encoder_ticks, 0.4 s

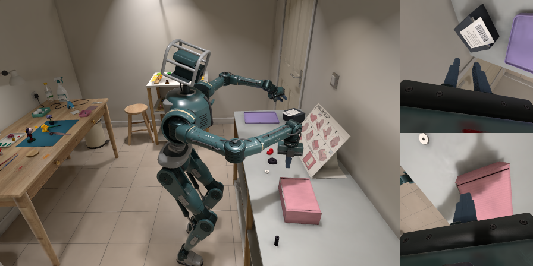R joints 86 26 -81 69 84 -96 -48, 570 -163 162, 0 0 -100, 100 0 0, 0. L joints 95 76 -100 87 48 -57 -74, 565 590 202, 59 48 -65, -81 32 -50, 26. Torso joints 382. Base. Camera 444 -1240 935, -24 84 -49, 97 25 -5
3027,2349,1132,2836,3003,956,1505,0,3128,2911,915,3032,2592,1397,1204,26,382,0,0,2048

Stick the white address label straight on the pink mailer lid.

3028,2348,1132,2836,3003,956,1506,0,3081,2930,915,3063,2503,1454,1375,26,382,0,0,2048
